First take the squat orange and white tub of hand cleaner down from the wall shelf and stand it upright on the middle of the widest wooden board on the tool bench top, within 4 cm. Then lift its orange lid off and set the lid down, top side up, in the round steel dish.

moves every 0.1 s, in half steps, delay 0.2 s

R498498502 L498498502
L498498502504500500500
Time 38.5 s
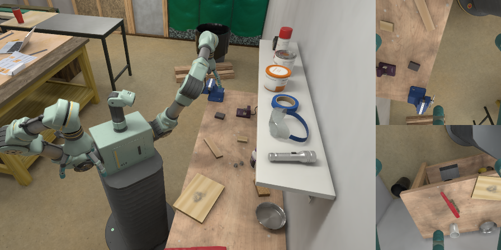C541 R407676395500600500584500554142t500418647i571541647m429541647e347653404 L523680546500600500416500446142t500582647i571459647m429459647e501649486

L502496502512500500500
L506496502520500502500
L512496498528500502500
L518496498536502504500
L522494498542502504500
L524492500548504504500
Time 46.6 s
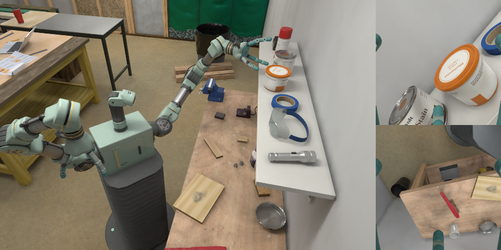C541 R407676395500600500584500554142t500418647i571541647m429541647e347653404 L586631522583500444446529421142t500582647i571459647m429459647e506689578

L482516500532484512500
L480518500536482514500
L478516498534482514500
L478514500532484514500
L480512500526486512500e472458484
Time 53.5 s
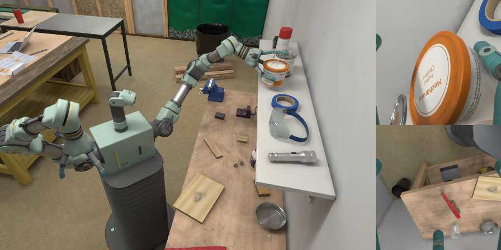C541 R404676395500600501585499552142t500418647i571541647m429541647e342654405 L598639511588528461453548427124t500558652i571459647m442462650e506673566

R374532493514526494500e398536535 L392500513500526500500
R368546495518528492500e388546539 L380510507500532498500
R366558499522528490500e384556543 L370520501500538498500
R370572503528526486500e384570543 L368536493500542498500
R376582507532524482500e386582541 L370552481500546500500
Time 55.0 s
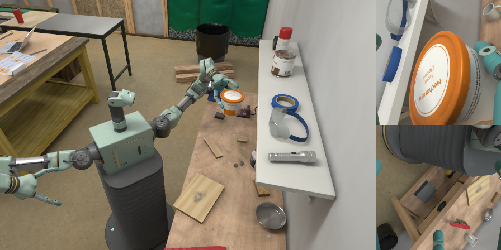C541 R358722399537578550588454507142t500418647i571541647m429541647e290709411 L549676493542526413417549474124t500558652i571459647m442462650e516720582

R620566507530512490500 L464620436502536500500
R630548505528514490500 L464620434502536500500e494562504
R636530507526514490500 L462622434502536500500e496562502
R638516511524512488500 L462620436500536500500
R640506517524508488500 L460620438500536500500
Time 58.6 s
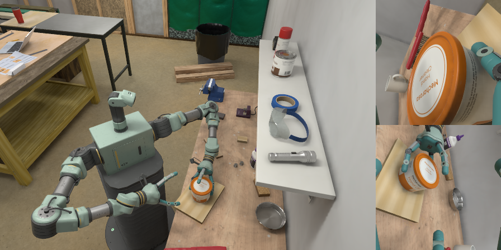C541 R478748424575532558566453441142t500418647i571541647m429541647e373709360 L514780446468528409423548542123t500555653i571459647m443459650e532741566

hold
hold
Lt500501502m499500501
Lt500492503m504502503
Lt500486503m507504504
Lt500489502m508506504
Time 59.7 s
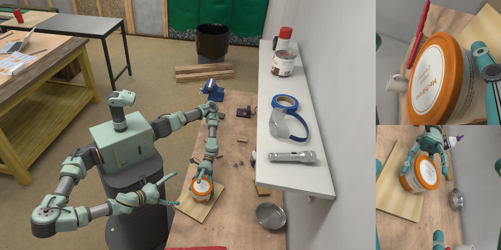C541 R478748424575532558566453441142t500418647i571541647m429541647e373709360 L514780446468528409423548542129t500559656i571459647m437456650e532741566

Lt500513495m492495496
Lm493494495
L498500500t500507497m493498496
Lt500506497m492500496
Lt500507497m489500495
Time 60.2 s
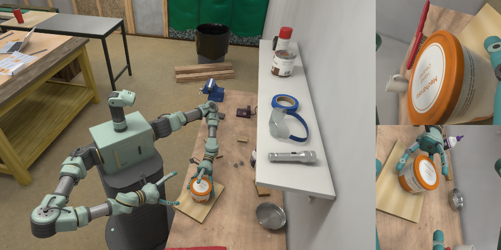C541 R478748424575532558566453441142t500418647i571541647m429541647e373709360 L514780446468528409423548542142t500573651i571459647m431452648e532741566

Lt500506497m490499495
Lt500504498m491498495
Lt500503499m493498496
hold
L500498502
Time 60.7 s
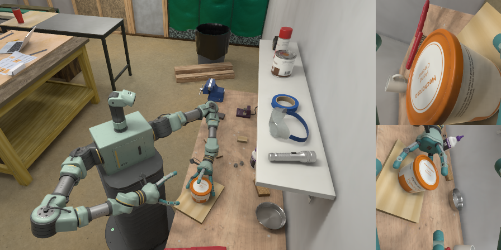C541 R478748424575532558566453441142t500418647i571541647m429541647e373709360 L514780446468528409423548542142t500581647i571459647m423455645e532741566

Lm498499499
hold
hold
L502494504508500498500m506504503
L506492504518500496500m509506504
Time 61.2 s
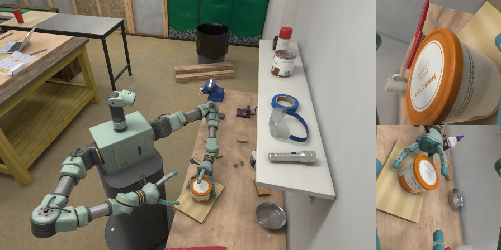C541 R478748424575532558566453441142t500418647i571541647m429541647e373709360 L514780446468528409423548542142t500582647i571459647m420453643e532742566

L506488504526498498500e522440482
Re502502500 L504486502530498500500e520446480
L504484502534494502500
L504482502538492504500
L504480502542488506500
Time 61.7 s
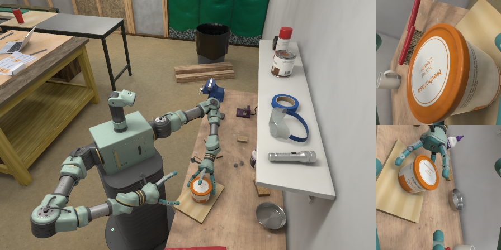C541 R478748424575532558566453441142t500418647i571541647m429541647e373709360 L516779447469542415423542549142t500582647i571459647m429459647e534732564

L506478500544486508500
R500502504500502500500 L506478498546484506500
R504516510500508498500 L506478498548486502500
R512534520502514498500 L504480498548488496500
R522554530502520496500e550542494 L500482496548496490500
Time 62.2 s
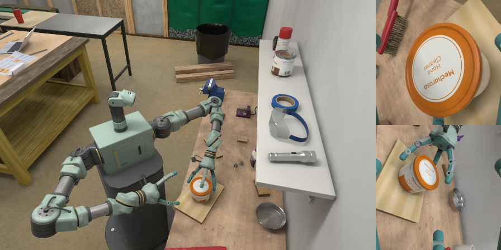C541 R478749425576532557565452441142t500418647i571541647m429541647e374708360 L517777447473564429418523552142t500582647i571459647m429459647e538729559

R532570540504524496500e570576494 L498484494548502484500
R546586548504528494500e584618495 L496488494546510480500
R558594554504530494500e596654505 L496490494542516476500
R570592558502530494500e600682521 L494492494540520474500
R578584559502528494500e596688539 L492494494538524474500
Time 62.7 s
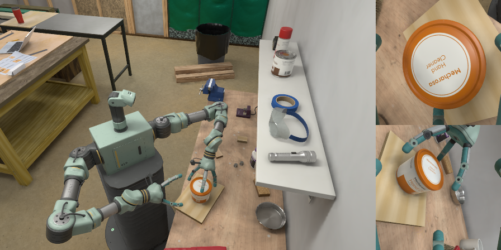C541 R486762432585528545553452430142t500418647i571541647m429541647e387724359 L517775447479586453421514559142t500582647i571459647m429459647e546728543

R584572555500524494500e588674553 L490494494536526474500e529484388
R584558549500520496500e580648561 L490496492536528476500
R582544541500514496500e572606559 L490498492534530476500
R576532535500510498500e566570552 L490500492534532478500
R568522528500508498500e560538542 L490498492530530478500
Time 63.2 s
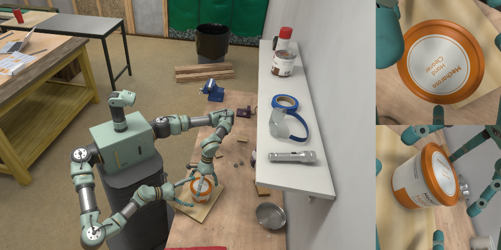C541 R503777442591525532540452422142t500418647i571541647m429541647e405756369 L517775446489597479435509575142t500582647i571459647m429459647e552725522

R558514524 L490498494526528480500e501466416
R548508518 L492498494522524484500
R536502514 L492498498518518488500
R522500508
L496498500506506496500
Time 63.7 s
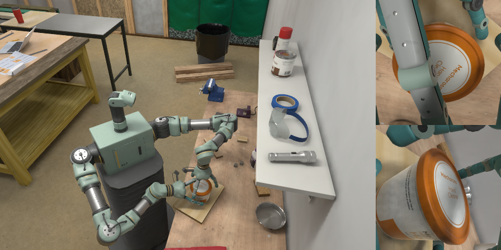C541 R515780446593525528537451421142t500418647i571541647m429541647e415761376 L516775445499600498451502587142t500582647i571459647m429459647e553719507

R500498502
hold
hold
Rt500502499m503499500
Rt500512503m513492504
Rt500520506m521488506
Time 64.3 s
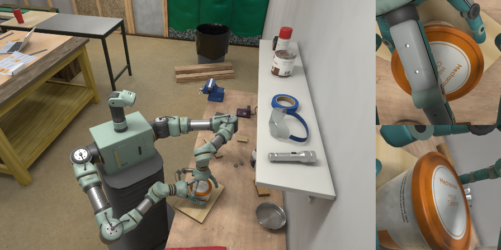C541 R516780447593525528537451421142t500419647i571541647m430541647e416761377 L516775445501600500453500588142t500582647i571459647m429459647e552718505

Rt500521505m521488505
Rt500515502m521488503
Rt500510501m521488502
Rt500512501m520487502
Rt500517501
Rt500520501
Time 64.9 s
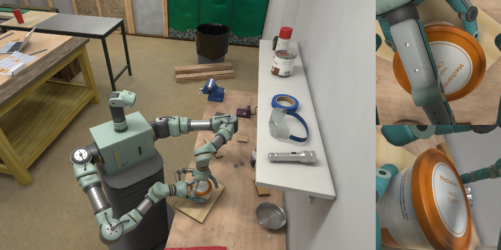C541 R516781446593525529537452421124t500436651i571541647m445534651e416761377 L516775445500600500453500588142t500582647i571459647m429459647e552718505

Rt500523501
Rt500526501
hold
hold
R498494500 Lt500496500i496502500m504502500
R496496500 L496496498t500488500i490506500m510506500
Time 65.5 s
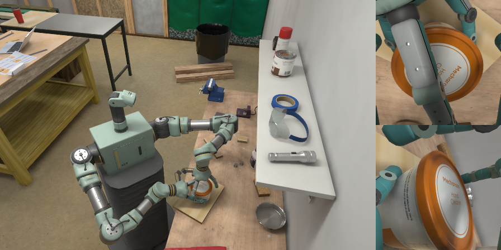C541 R516781447593525528537452421123t500441652i571541647m443537651e416761377 L516775445500600500453500588142t500582647i571459647m429459647e552718505

Li490506500m510505500
R496498502 L498498496t500491499i491505499m509505499
L498498498t500494499i491505499m509505499
Lt500495500i490506500m509505500
Lt500494500i495503500m499499500
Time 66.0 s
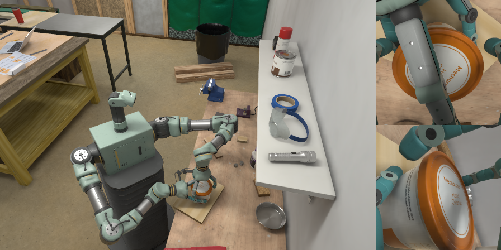C541 R516781447593524528537451421123t500442652i571541647m444538651e416762377 L516775445501600500453500588117t500567647i557467646m442467647e552718504

Lt500493500i500500501
Lt500497501i491505501m510505501
Lt500486501i472516498m530518499
Lt500471499i455526491m546527492
R496498500 Lt500465497i451527487m551528488
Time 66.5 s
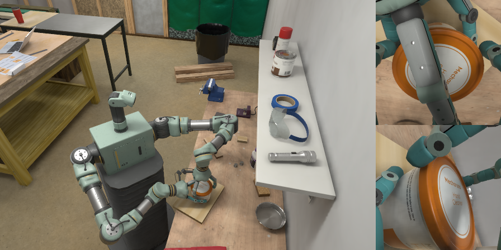C541 R516781447593524529537452421123t500442653i571541647m444539651e416762377 L516775445501600500453500588112t500563647i554469646m443468647e552718504

hold
hold
Li451525487
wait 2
R498498500 L496494502
R498500500 L496490502
R498502500 L496486502
R496504500 L496482502
R496504500 L496478502
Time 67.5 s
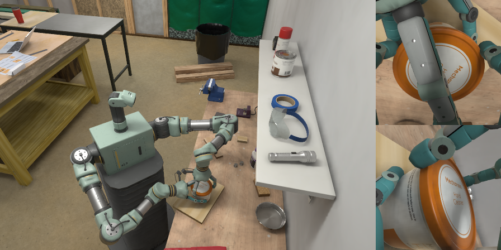C541 R516782447593524529537452421122t500443653i571541647m445540650e416762377 L516775445500600500453500588110t500562647i554470646m444469647e552718504

R496506500 L496478500m551526488
L498476500
L498474500
R498504500
L498486500
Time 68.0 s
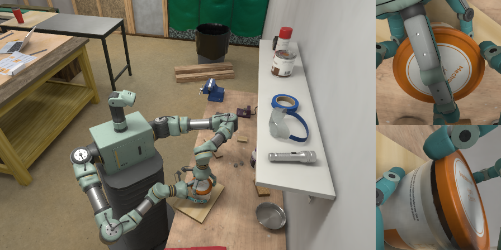C541 R516782447593524529537452421121t500444653i571541647m445542650e415763377 L516771445500600500453500588110t500562647i554470646m444469647e552715504

hold
Li451525487m552525488
hold
hold
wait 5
Li450524487m552524488
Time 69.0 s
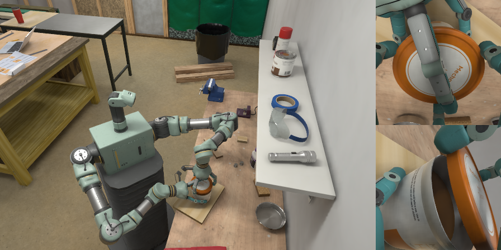C541 R516782447593524529537452420121t500445653i571541647m445543650e415763377 L516769445500600500453500588110t500562647i554470646m444468647e552714504

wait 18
Lt500467497i449523487m553524488
hold
hold
hold
hold
hold
hold
hold
hold
hold
hold
hold
hold
hold
hold
hold
Lt500468497m552523488
hold
hold
hold
hold
hold
hold
hold
hold
hold
hold
hold
hold
hold
hold
Lt500469497i449523487m553523488
hold
hold
hold
hold
R496502502t500516500m519484503 L514496498
R496500502t500507500m508492502 L534492496498504500500
R496498502t500499500m499500500 L558492492498508498500
R496494502t500498500 L578492487498516496500
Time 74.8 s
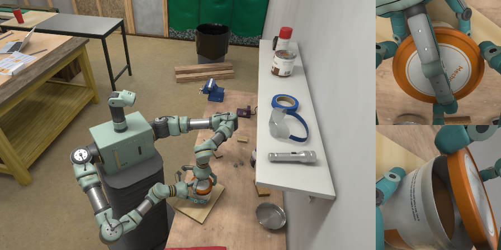C541 R516782447593524529537452420121t500445653i571541647m446543650e415763377 L517769445501600500453500588110t500562647i554469646m444468647e552715505

R496494502t500497501m500499501 L598494479500524494500
R494492500t500496501 L614496471498532492500
R480492496 L624498465498538488500
R462492492t500498500 L630500461496544488500
R442492486m502498501e456496474 L632502459496546486500
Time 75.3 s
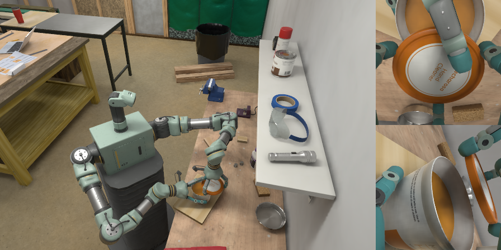C541 R516782446593525528537451421127t500440654i571541647m442545650e415763377 L535769441503600499466502594110t500562647i554469646m444468647e552718508

R426490481e444496470 L630504457496548486500
R418488475t500496499m499499500e434492466 L628506457494548486500
R414482475t500486497m492499498e430490466 L626508457494550486500
R416478475t500484495m489499497e428488465 L626512455492550486500
R418474477t500486495m489499497e430482468 L626514455492550488500t500470497i448522487m553522488
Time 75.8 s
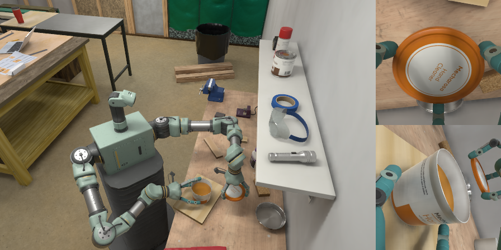C541 R504780443593525528537451421128t500437653i571541647m444543651e404762371 L561770432510599494497506600110t500562647i554469646m444468647e553724504

R426472479t500492497m492499498e436480470 L624516453490548488500
R432472482t500495498e442476474 L622520453490546488500
R444476486m497500499 L612524453490542490500
R454478488 L602530455492538490500
R468484492t500499499 L584534459492532492500
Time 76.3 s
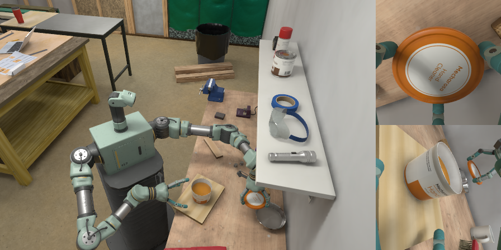C541 R490776438593525528537451421142t500419648i571541647m430541647e392758365 L587773423513598485530510595110t500561647i554469646m444467647e552731494

R482490496 L568538462494526494500
L548538468496518494500
L532536474
L516524484498506496500
hold
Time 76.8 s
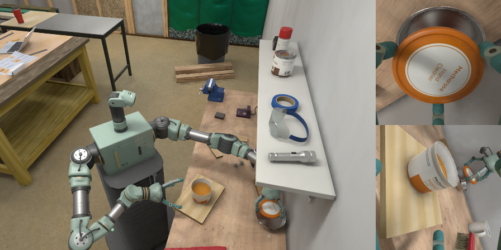C541 R485774437593525528537451421142t500418646i571541647m429541647e389757364 L603781415512597479548513587110t500561647i554469646m444467647e548734479

hold
L496496500
hold
hold
hold
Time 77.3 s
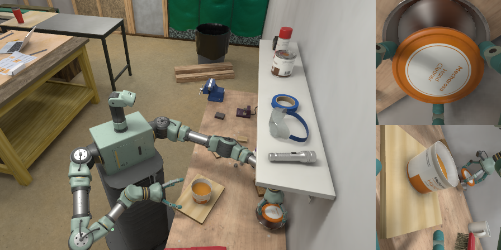C541 R485774437593525528537451421142t500418646i571541647m429541647e389757364 L604784413513597478549513586110t500561647i554469646m444467647e547734477

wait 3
L494494502t499472498
hold
hold
L494496502
hold
hold
L492510502
L492522502
L492532504502500502500
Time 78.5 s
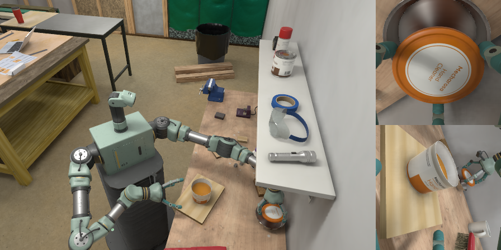C541 R485774437593525528537451421142t500418646i571541647m429541647e389757364 L604784413513597478549513586110t500562647i554469646m444468647e547734477

L494532504
L494528502
L494524502
L494514502
hold
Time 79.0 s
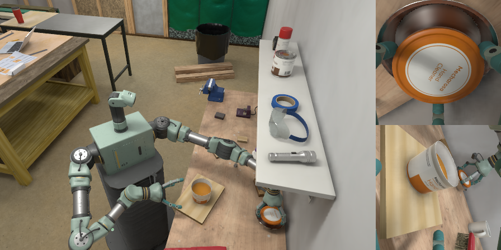C541 R485774437593525528537451421142t500418646i571541647m429541647e389757364 L604790413512597479549512586110t500562647i554469646m444468647e547738476

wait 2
Lt500486500i472512498m528513499
Lt500499500i500500501m500500501
Lt500502500i501499500m499499500
Lt500503500i502499500m499499500
Lt500504500i503499500m499499500
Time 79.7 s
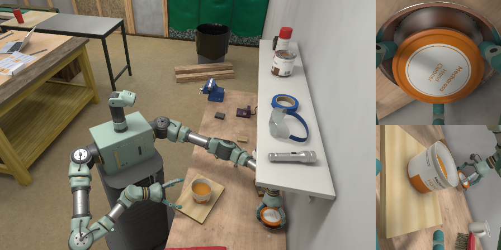C541 R485774437593525528537451421142t500418646i571541647m429541647e389757364 L604791413512597479549513586113t500562647i555468647m441466647e547738476

Lt500504500i504498500m499499500
Lt500505500
Lt500506499i505497499m499499500
L496492502t500506499i505496499m501500500
L496478502t500507499i506495499m502501500
L496460502i507495498
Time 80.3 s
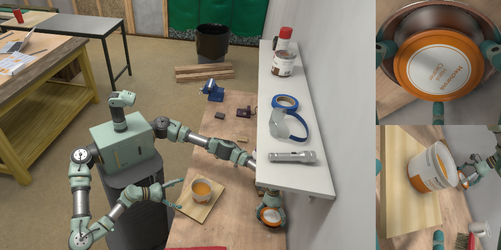C541 R485774437593524528537451421142t500418646i571541647m429541647e389757364 L604791413512597479549513586115t500564648i555469647m440465646e547738476

L494440504t500507499i507495498
L486428516t500505499
L476422532t500501499i499500500
L464418554t500498500i497502501
L455418570t500497500
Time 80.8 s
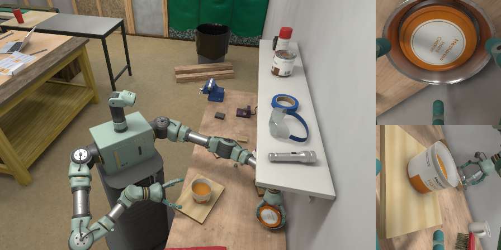C541 R485774437593524528537451421142t500418646i571541647m429541647e389757364 L603783414512597479549512586124t500571647i562464646m441466646e548734479

L449420578
L451424578
L454432570t500499500
L462442558
L470458542
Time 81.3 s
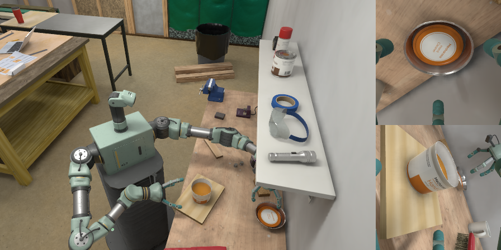C541 R485774437593525528537451421142t500418646i571541647m429541647e389757364 L596768427513597479549512586120t500568646i559466647m441466646e553731499

L482474524
L490486512
hold
hold
hold
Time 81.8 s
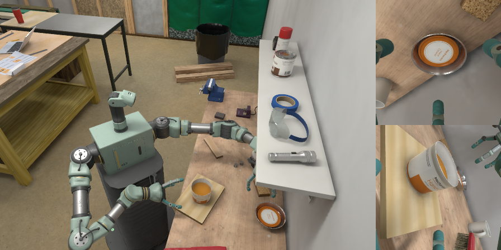C541 R485774437593525528537451421142t500418646i571541647m429541647e389757364 L591761434513597479549512586119t500567646i559466647m441466646e553729505

hold
hold
L498498500
hold
L498498500
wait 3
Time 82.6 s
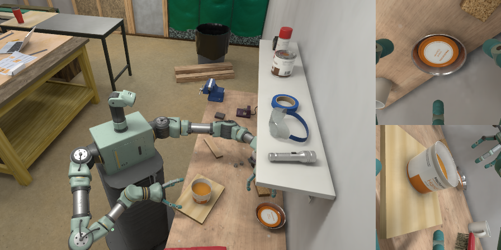C541 R485774437593525528537451421142t500418646i571541647m429541647e389757364 L592762434512597479549512586119t500567646i559466647m441466646e553729505

hold
hold
hold
hold
hold
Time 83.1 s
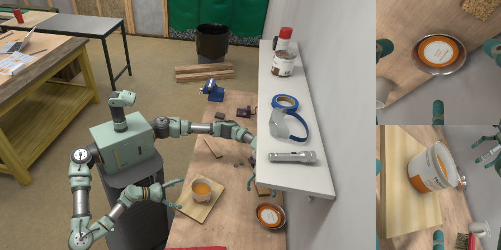C541 R485774437593525528537451421142t500418646i571541647m429541647e389757364 L592762434512597479549512586119t500567646i559466647m441466646e553729505

done
